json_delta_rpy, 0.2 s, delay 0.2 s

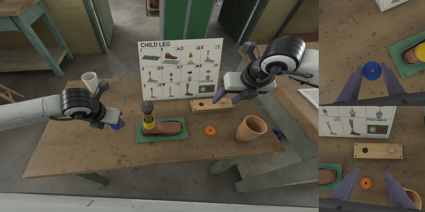R 488 -240 178, 33 0 -95, 1 -100 0, 66. L 424 201 81, 32 -5 -95, -14 -99 0, 47. Base. Head 2 53. Camera 145 3 578, 61 2 -79, 4 -100 0

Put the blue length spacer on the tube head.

{"left": {"position": {"x": -7.2, "y": -22.4, "z": 51.3}, "rotation": {"roll": -0.1, "pitch": 0.2, "yaw": -5.0}, "grip": 0.29}}
